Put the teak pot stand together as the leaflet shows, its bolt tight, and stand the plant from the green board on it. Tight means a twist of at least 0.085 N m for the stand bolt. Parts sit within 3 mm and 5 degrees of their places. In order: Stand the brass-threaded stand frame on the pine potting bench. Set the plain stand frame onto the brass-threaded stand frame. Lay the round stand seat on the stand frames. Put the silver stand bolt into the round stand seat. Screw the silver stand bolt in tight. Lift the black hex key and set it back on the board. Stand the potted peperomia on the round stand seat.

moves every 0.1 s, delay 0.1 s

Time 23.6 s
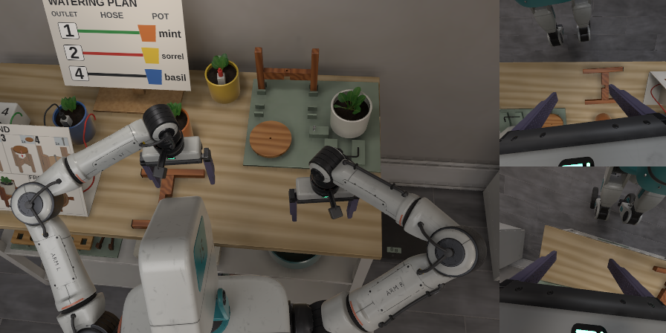C560 R519795380500600500400500497128e571715327 L434777397500600500400500497128e369723360

hold
B505500499
B518500496
B533500492
B542500490
B541499490
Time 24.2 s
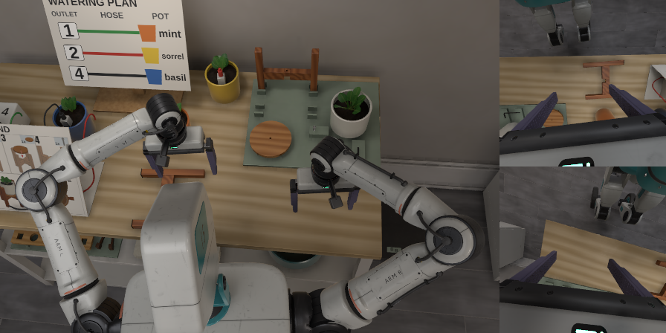C560 R520795388500600500400500499128e571715332 L435777407500600500400500499128e370723369

B530499493
B513500497
hold
hold
hold
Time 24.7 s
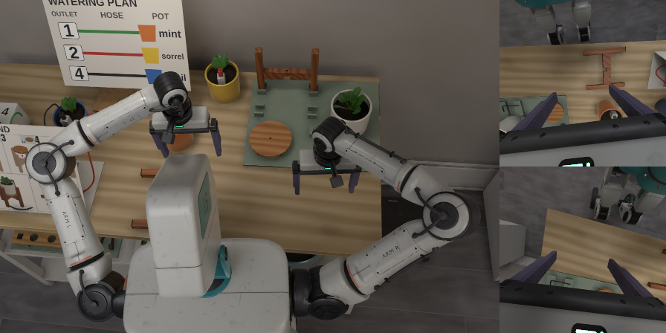C560 R522795397500600500400500500128e572715343 L437777418500600500400500500128e372723384

hold
hold
hold
L493500514
L486500530
L481501540
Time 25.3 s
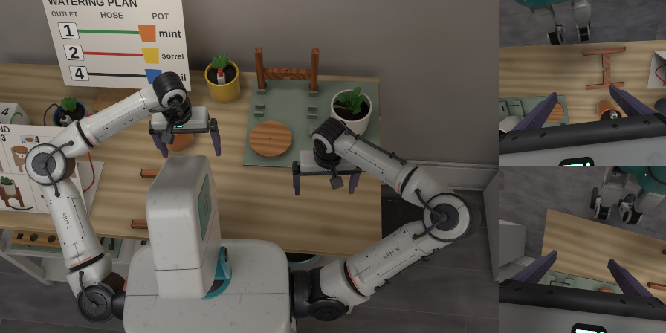C560 R522795397500600500400500500128e572715343 L436777420500600500400500500128e372723383

L480501544
L481500541
L484500534
L490500520
hold
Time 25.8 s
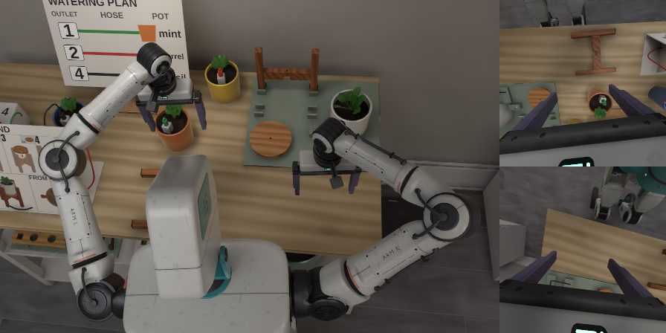C560 R522795397500600500400500500128e572715343 L426777440500600499400500500128e376728388

hold
hold
hold
hold
R502500501501500501500
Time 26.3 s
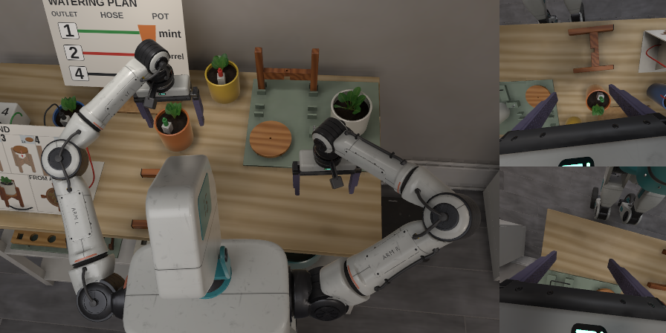C560 R522795397500600500400500500128e572715343 L424777443500600500400500500128e376728388

R504500501501501502500e504502494
R506500502502501502500e504501491
R508499503503501503500e506503488
R509500503503501504500e508505486
R510500503504501505500e509507484
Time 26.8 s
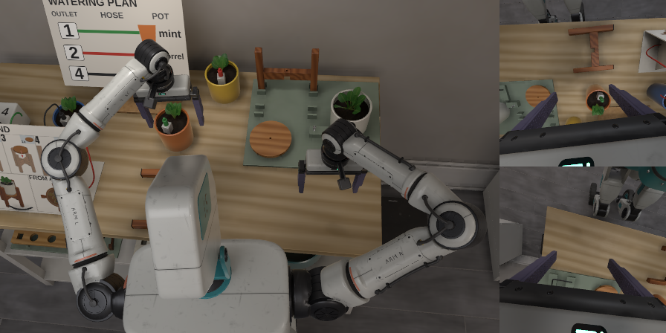C560 R525795399495600504400495502128e574716339 L424777443500600500400500500128e376728388

R511501503505501505500e510509481
R511501504505501506500e511511480
R510502505506501508500e512514480
R509503505507500509500e513517479
R507504505507499509500e513520480
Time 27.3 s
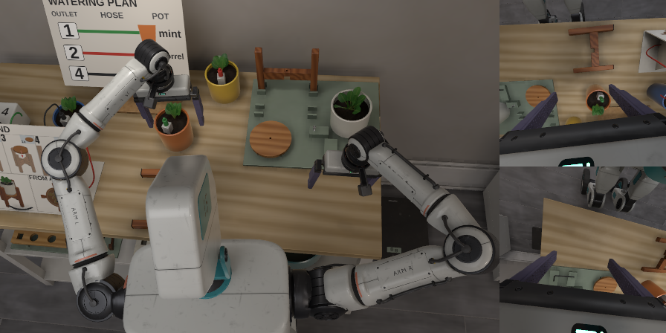C560 R530796401482597513402482502128e581722329 L424777443500600500400500500128e376728388

R503505506508498510500e512522482
R499506507509497510500e512525483
R495507507509496511500e512528486
R490507508510495511500
R485506510510494511500
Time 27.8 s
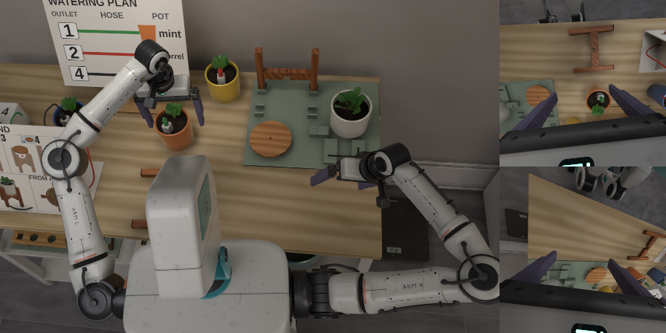C560 R530799404461588526408462492128e588736319 L424777443500600500400500500128e376728388

R479505511511492512500e509534499
R473505511512491512500e508536503
R467503510512490511500e507536507
R462501510512488510500e505532514
R458499509513487509500e504527519
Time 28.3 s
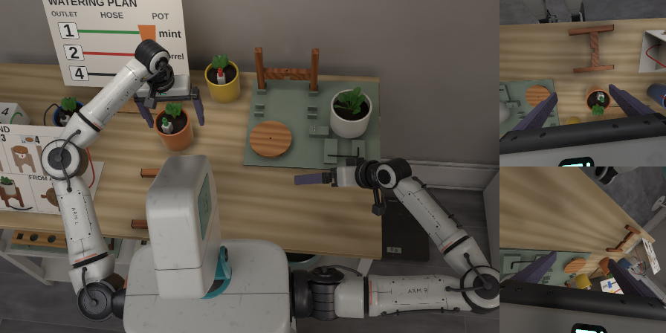C560 R515801410438570535422447467128e593755320 L424777443500600500400500500128e376728388

R455498506513487508500
R453495503513486506500e500523526
R452495500513485505500e498520529
R451494498513484505500e496511531
R452495494513485503500e494505532
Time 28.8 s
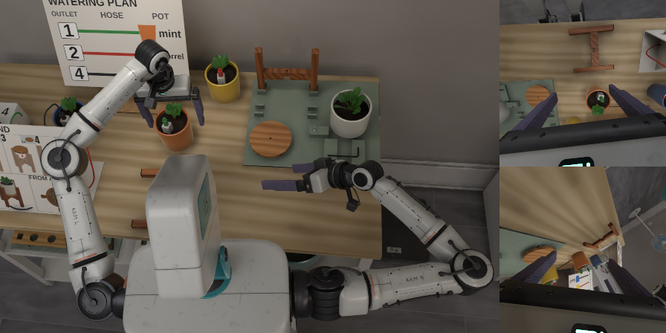C560 R490800411420553529443450435128e593769333 L424777443500600500400500500128e376728388

R455496491513485502500e493501531
R458497489513485501500e492499530
R462499487512486499500e492492529
R466501485511487498500e491490527 Le501497499
R470503486511488498500e490489525
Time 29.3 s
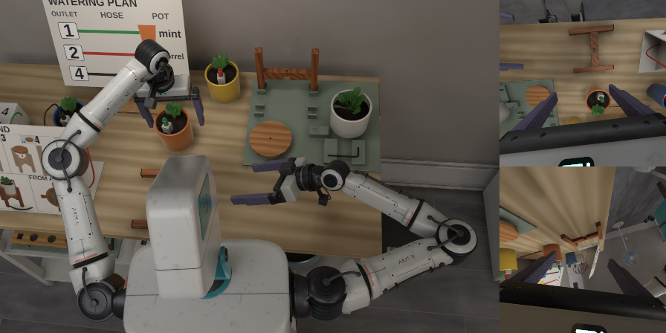C560 R466798405413546517466467412128e588768350 L424777443500600500400500500128e376729388

R475505486511488497500e490487523
R479506486510489496500e490485520 Le499499499
R483507487509491496500e490484517
R487507489508492496500e491484514
R491507491507493496500e491484512
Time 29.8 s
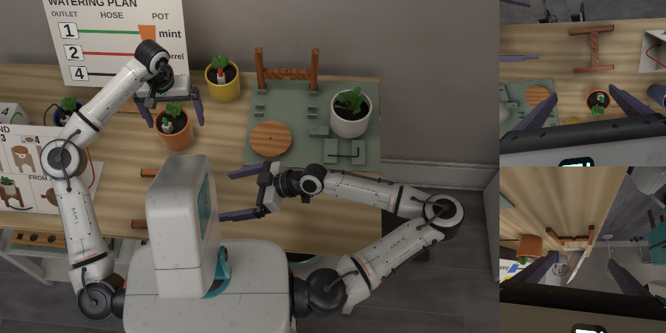C560 R454801397413549508484487402128e582761362 L424777443500600500400500500128e376727388

R493508493506494496500e492486510
R495507494505495497500e492487508
R497506495504496497500e494490506
R498504496504497498500e495491504
R499503497502498498500
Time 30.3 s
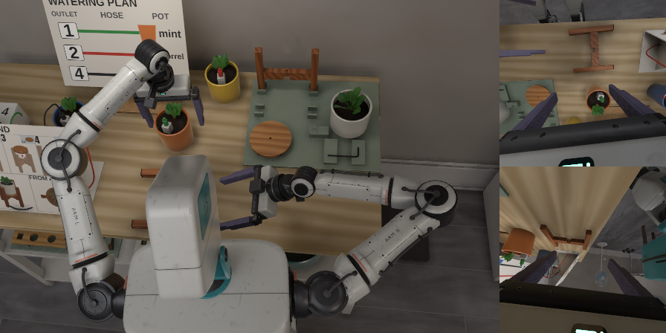C560 R451805394415553505493498400128e578754367 L424777443500600500400500500128e377727388

R499502499501499499500
hold
R500500500
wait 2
R496506515500500500460 L494500507
R492513531500500500460 L487500515
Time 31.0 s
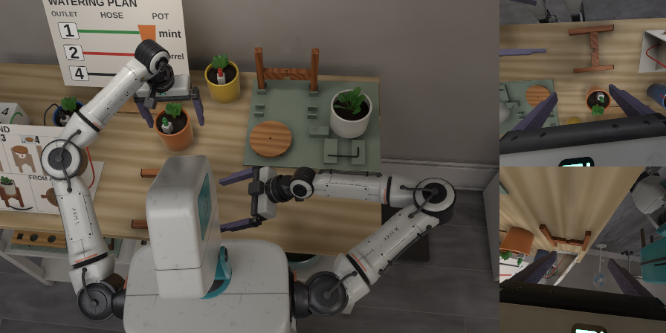C560 R451805393416554505494500400128e577752367 L424777443500600500400500500128e377727388

R489518542500500500460 L480501522
R488520546500500500500e479519526 L477501524
R488520547500500500460e477520525 L480500521
R487521548500500500460e475521524 L484500516
R484522546500501500471 L491500509
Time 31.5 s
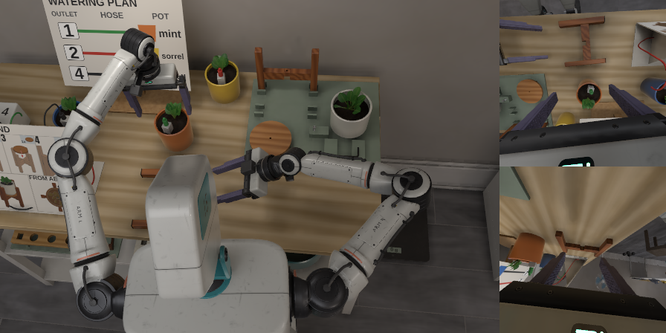C560 R445813412416554504496500400086e567762380 L415777452500600500400500500128e379730390

R481523543
R480521531
R480517519
R486511510 L500500500
R494505505
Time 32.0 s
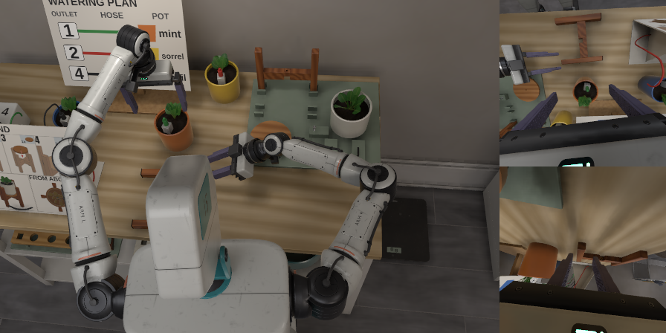C560 R434826433416554503496499400049e552774390 L412777455500600500400500500128e381731390

R498502502
hold
R500500501
hold
hold
hold
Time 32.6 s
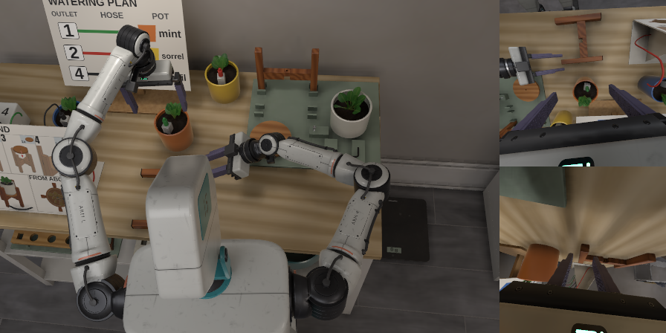C560 R432827435416554504495499400049e550775391 L412777455500600500400500500128e381731390

R491505500501500500500
R481511500
R478513500e481504508
R481512501
R488508501
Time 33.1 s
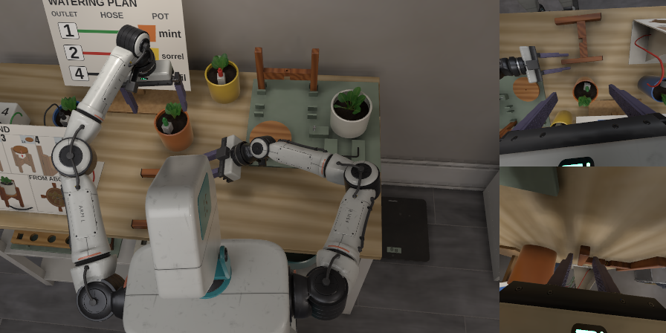C560 R426831435416554504495500400049e544776393 L412777455500600500400500500128e380730390

R495504500
hold
R500500500
hold
R500500500500500500460
R500500500500500500460
R500500500500500500460
hold
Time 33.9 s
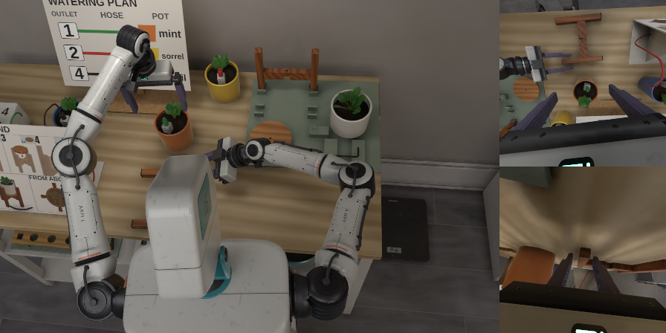C560 R422833435416554504495500400049e541777394 L412777455500600500400500500128e380730390

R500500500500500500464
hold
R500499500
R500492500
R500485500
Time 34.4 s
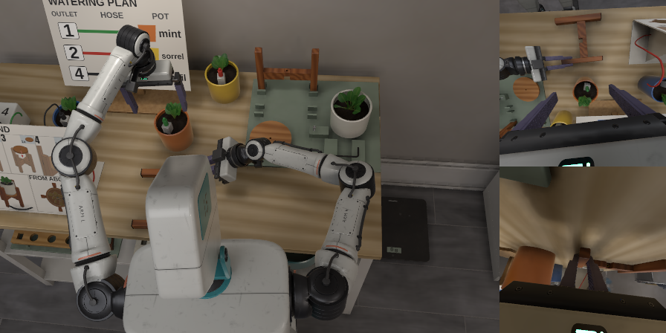C560 R422833435416554504495500400021e541777394 L412777455500600500400500500128e380730390

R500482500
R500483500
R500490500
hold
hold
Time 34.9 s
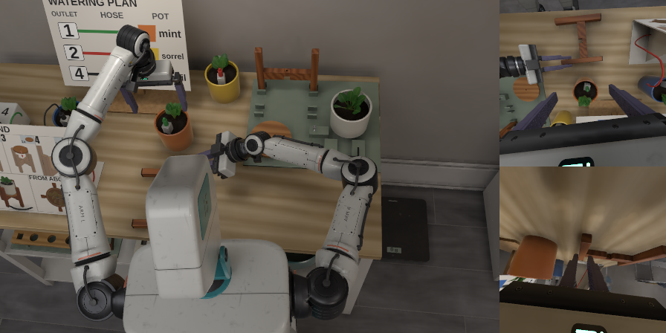C560 R422826435416554505495500400017e542773394 L412777455500600500400500500128e380730390

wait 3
R500500500500500500540
R500500500500500500540
R500500500500500500540
R500500500500500500540
R500500500500500500538
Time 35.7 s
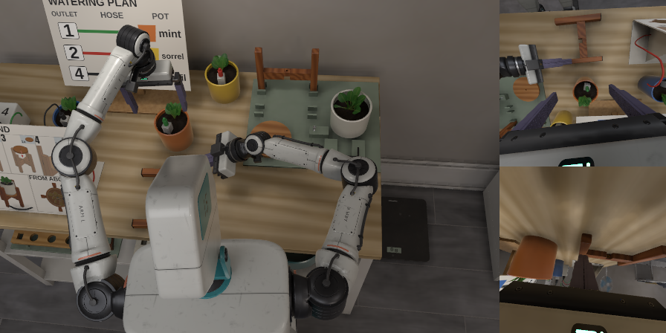C560 R422826435416554504495500400000e542773394 L412777455500600500400500500128e380730390

hold
hold
hold
R500507500
R501515500
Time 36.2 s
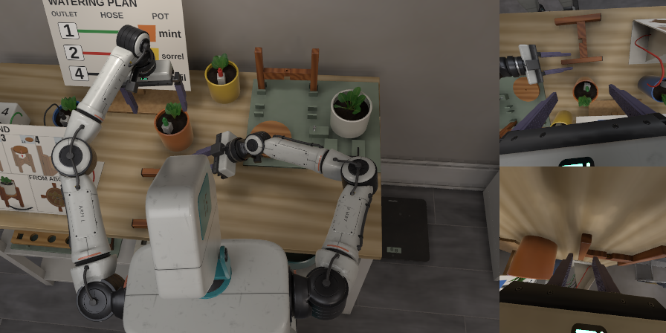C560 R422826435416554504495500400048e542773394 L412777455500600500400500500128e380730390

R501517500
R500515500
R500510500
R500504500
R500501500
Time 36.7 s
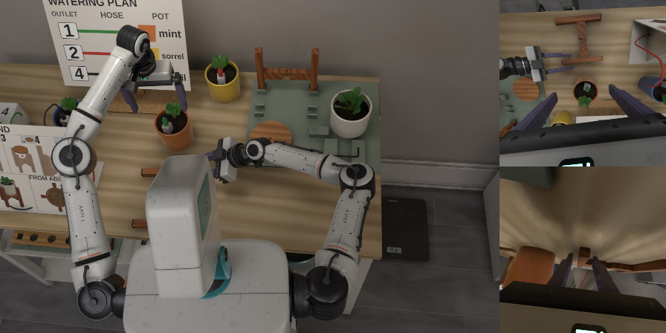C560 R423833435416554504495500400048e541778394 L412777455500600500400500500128e380730390

R500501500499500500460
R500500500499500500460
R500500500500500500460
R500500500500500500464
hold
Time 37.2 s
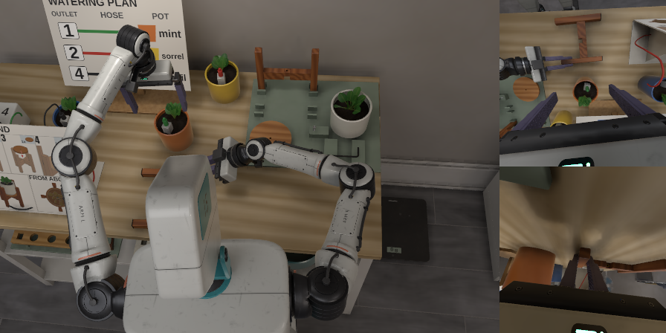C560 R423833435416554504495500400021e541779394 L412777455500600500400500500128e380730390

hold
R500499500
R500493500
R500486500
R500481500500500500500e502484502
R500482500
R500489500
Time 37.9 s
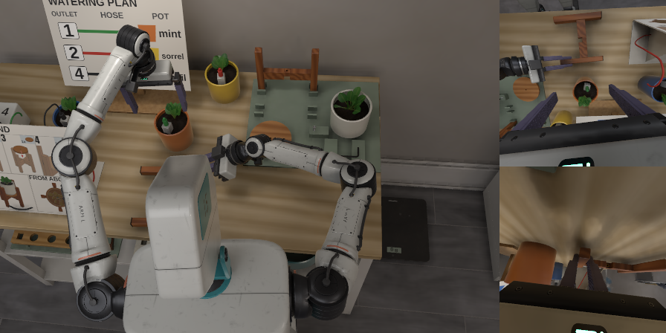C560 R423829435416555504495500400021e542774394 L412777455500600500400500500128e380731390

hold
hold
R500499500
R500497500
R500489500503500496500
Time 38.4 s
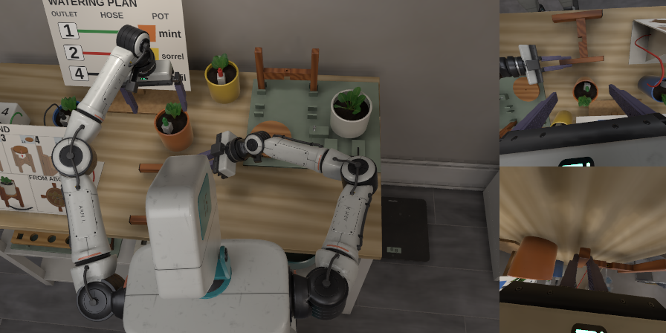C560 R423826435416555504495500400021e542772394 L412777455500600500400500500128e380731390

R501480500506499491500
R503473500508498487500
R507472500508498485500
R510471499508498485500e488447495
R513472499508497485500
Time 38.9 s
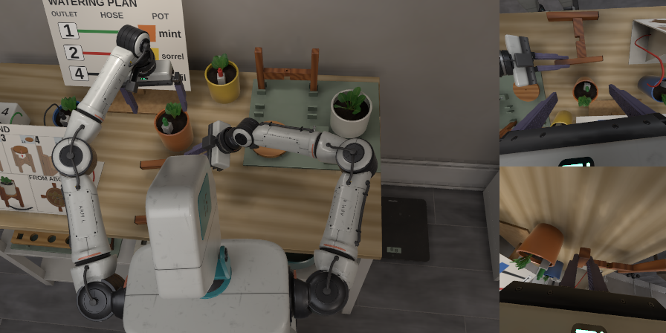C560 R425814435430570511499515401021e538753395 L412777455500600500400500500128e381731390

R516473498508497485500
R520474498507497484500
R521474496506496484500
R522475496506496484500
R524477496506496484500e493471485
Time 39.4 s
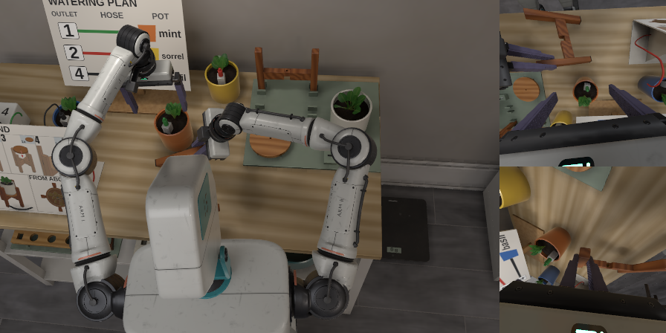C560 R435799434453586520512529405021e534730389 L412777455500600500400500500128e380731390

R526478495505496484500
R527478495505496484500
R527478496504495484500
R528479495503495483500
R528480494503495483500e492481487
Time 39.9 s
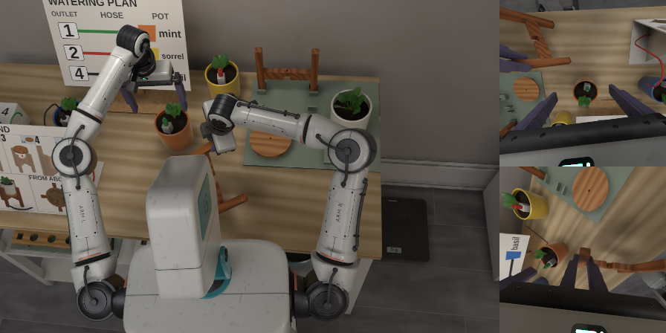C560 R450787432479594526530532410021e531717382 L412777455500600500400500500128e381731390

R529481494503495483500e493482486
R531483494502495483500e495486488
R533489495501496483500e496489490
R531495494501496483500
R524509495500495483500
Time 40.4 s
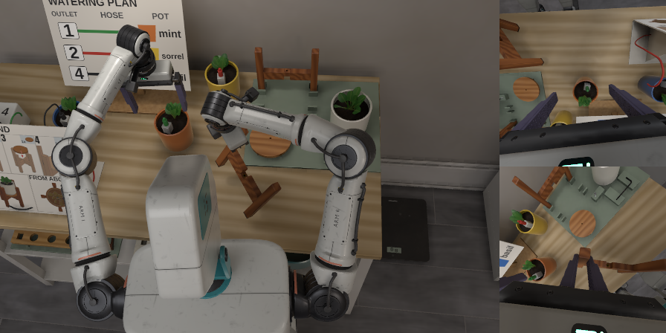C560 R467779430507595531548524416021e528709375 L412777455500600500400500500128e380730390

R517521497500495483500
R511529499499496483500
R506530499499496483500e468505509
R503527499498496484500
R502523499498497487500
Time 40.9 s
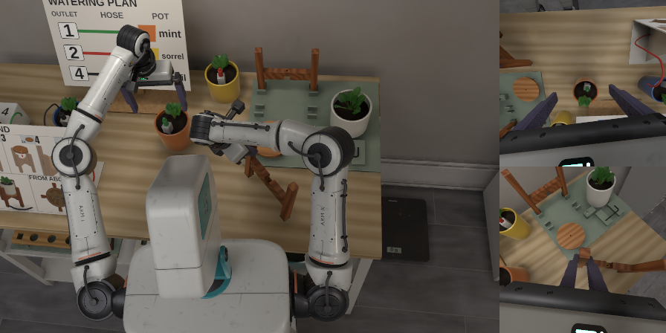C560 R474792429534588533560507421021e518709377 L412777455500600500400500500128e380730390

R502518500499498493500
R501513500
R500507499
R500503499500500499527
hold
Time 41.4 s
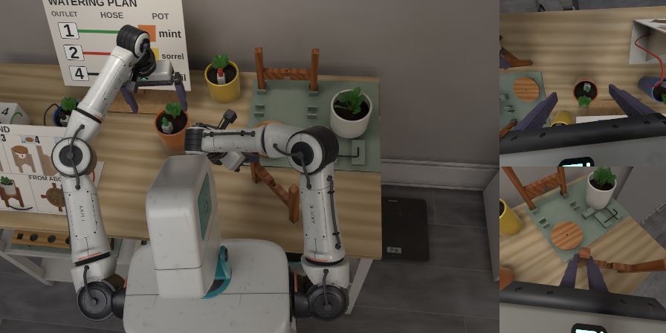C560 R475799429542585534563500422021e511713380 L412777455500600500400500500128e380730390

R501501500
hold
hold
hold
R494489496
R489478492500501500500e493490491
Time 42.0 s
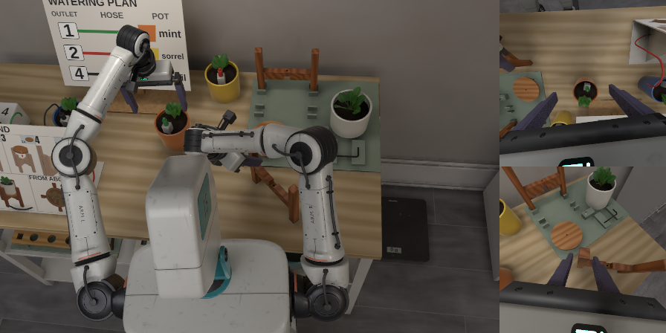C560 R475800429542584534563500422048e510713380 L412777455500600500400500500128e380730390

R489474492503504502500e494488488
R491474495506508505500e499488488
R495475498508511506500e502488488
R497475500509512507500e503488487
R501477504509512508500
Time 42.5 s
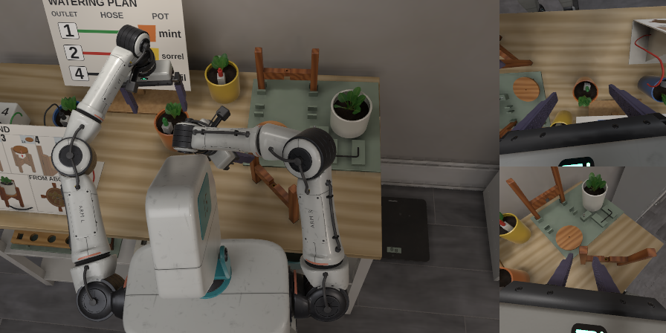C560 R470787425541584536554510416048e509707374 L412777455500600500400500500128e380730390

R506479510509513509494
R511484515509513509500
R514489518509513508500
R515492520509513508500
R516494521510513509500e512498496
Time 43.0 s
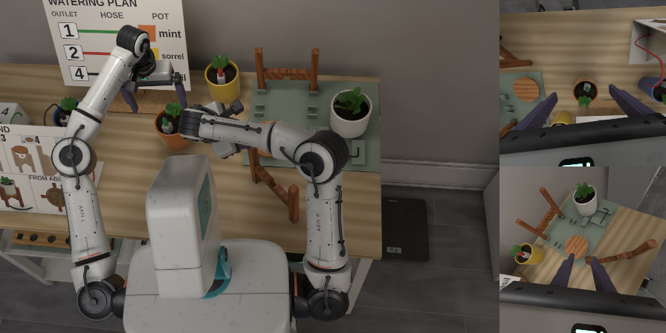C560 R473777430536584540531530410042e515704370 L412777455500600500400500500128e380730390

R516497520509513509500e512498496
R516498520509512509500e512500499
R516499521509512510500e513501500
R516500520508513510500e513502501
R516500520508513510500e516506505
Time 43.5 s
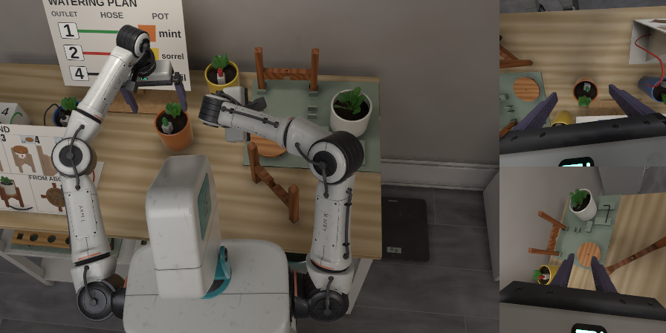C560 R482775443531583547499549413042e522703370 L412777455500600500400500500128e380731390

R516501521508512510500e519510508
R517502521508512510500e517509506
R516502520508512510500e514507503
R516502520508512511500e516509505
R516502520508512511500e518512507
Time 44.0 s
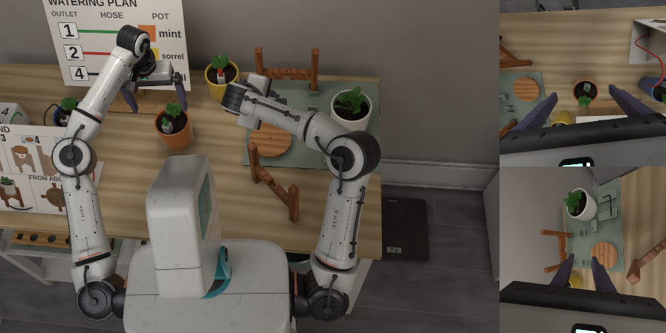C560 R491775454527581551468558425042e530708373 L412777455500600500400500500128e380731390

R516503520508512511500e516511506
R516503520507512511500
R516503520507512511500e514512506
R516503520507512512500e516515507
R516503521507512512500e514514506
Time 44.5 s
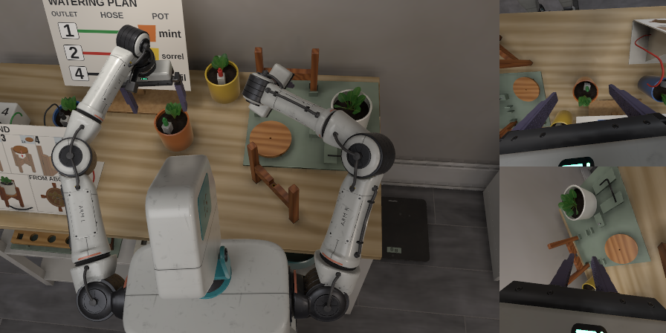C560 R500777466522580556440557443042e539714376 L412777455500600500400500500128e380730390

R516503521507512512500e511511504
R515503520506511512500
R515503520506511512500
R515504520506512512500
R516504520506512513500
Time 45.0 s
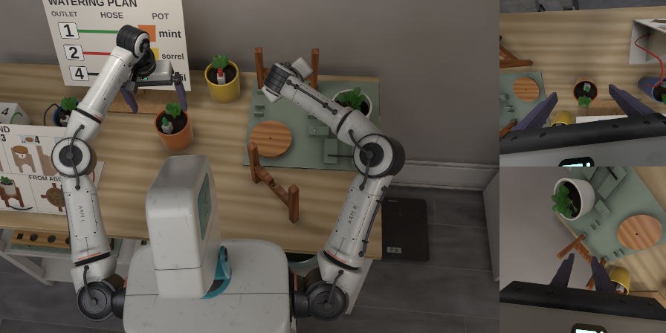C560 R508779477517578561418545466042e545720379 L412777455500600500400500500128e380730390

R515504521506511513500
R515505521506511513500
R514505521505511513500e503509504
R514505521505511513500
R513506521505511513500
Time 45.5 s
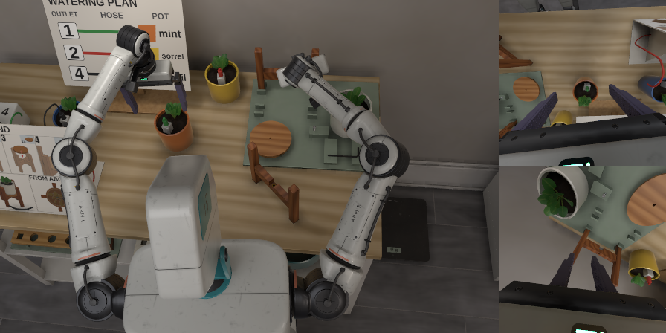C560 R516781489512575565404524489042e548726381 L412777455500600500400500500128e380731390

R513508520505511513500
R510509518504509511500
R506509515503507509500
R502506510502504505500
R501503505502502502500
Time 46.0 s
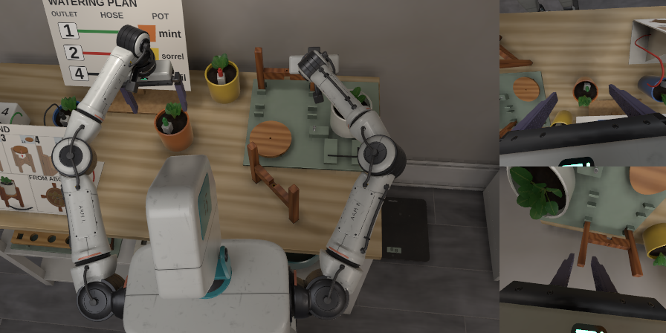C560 R522786499507573568400502508042e548733385 L412777455500600500400500500128e380730390

hold
hold
hold
hold
hold
R501508508
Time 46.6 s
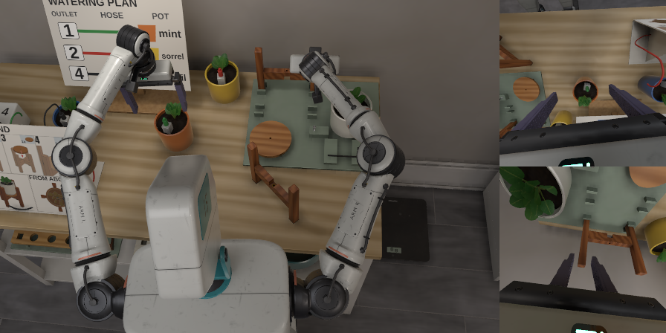C560 R522786501507572569401500510042e548734386 L412777455500600500400500500128e380731390

R502516515
R502519517499499500500
R502515515
R501509510
R500505505
